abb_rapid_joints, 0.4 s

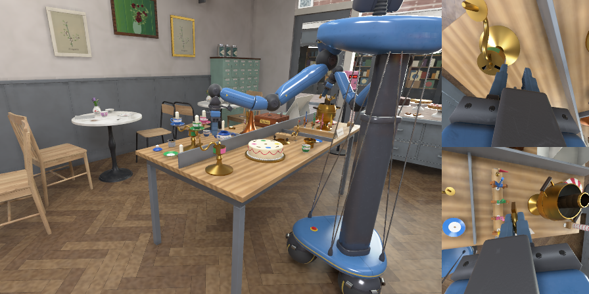R joints -10 35 105 0 -108 -46, 661 -113 342, 52 9 -85, 72 -58 38, 11. L joints 91 47 61 -1 -107 1, 71 823 204, -1 2 -100, 100 4 -1, 31. Torso joints 684. Base. Camera -1256 945 555, 94 -11 -31, -12 -99 1
T_ROB_R: MoveAbsJ [-10.1,35.2,104.7,-0.3,-108.0,-46.2], vmax, fine, tool0;
T_ROB_R: g_MoveTo 10.5;
T_ROB_L: MoveAbsJ [90.8,46.6,61.3,-0.5,-106.6,1.2], vmax, fine, tool0;
T_ROB_L: g_MoveTo 30.5;
Set_torso [683.8];
Set_base [0.0,0.0,0.0];

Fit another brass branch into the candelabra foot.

T_ROB_R: MoveAbsJ [-10.1,35.2,104.8,-0.4,-108.1,-46.2], vmax, fine, tool0;
T_ROB_R: g_MoveTo 0.0;
T_ROB_L: MoveAbsJ [90.1,44.9,60.1,0.2,-105.0,5.8], vmax, fine, tool0;
Set_base [0.0,-0.1,0.0];
